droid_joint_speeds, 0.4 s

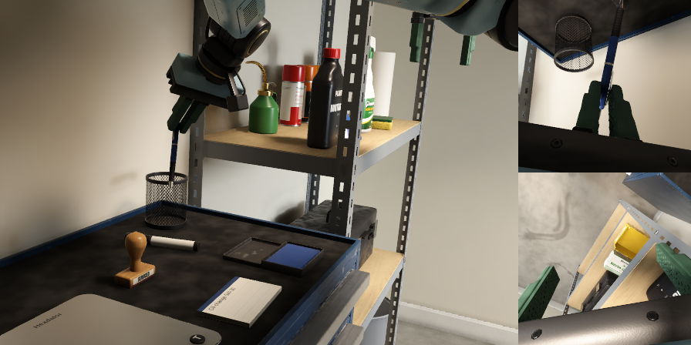R joints 106 9 -87 85 -74 97 -103, 421 20 357, 0 0 -100, 0 100 0, 110. L joints 24 99 -39 118 53 -54 47, 414 543 220, 54 31 -78, -19 95 25, 11. Torso joints 489. Camera -501 732 351, 91 -34 -22, -33 -94 6

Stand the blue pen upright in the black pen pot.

[0.00, 0.00, 0.00, 0.00, 0.00, 0.00, 0.00, 0.00, 0.17, -0.77, 0.13, -0.27, -1.13, -0.32, 0.97, 1.00, 0.000]
